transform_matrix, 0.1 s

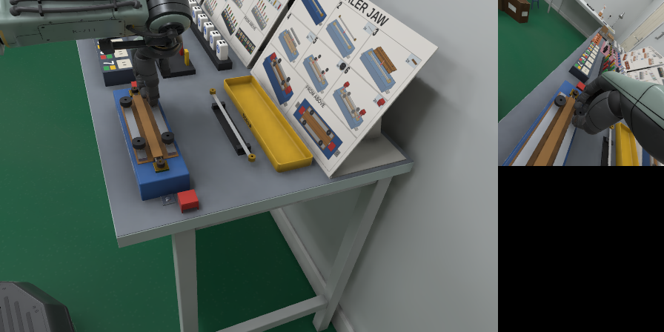R 602 24 876, 0 0 -100, 15 99 0, 15, tips 20 40 148, 30 73 149, 8 75 150, -14 51 68. Base. Camera 375 -690 1361, 42 61 -68, 86 -51 7
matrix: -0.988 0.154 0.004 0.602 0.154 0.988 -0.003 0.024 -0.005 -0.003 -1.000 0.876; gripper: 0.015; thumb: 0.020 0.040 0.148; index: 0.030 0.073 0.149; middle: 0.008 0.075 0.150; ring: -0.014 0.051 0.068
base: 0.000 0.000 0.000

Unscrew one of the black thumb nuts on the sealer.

matrix: -0.983 -0.184 0.002 0.605 -0.185 0.983 -0.004 0.023 -0.001 -0.004 -1.000 0.876; gripper: 0.000; thumb: 0.018 0.050 0.145; index: 0.029 0.068 0.148; middle: 0.008 0.069 0.147
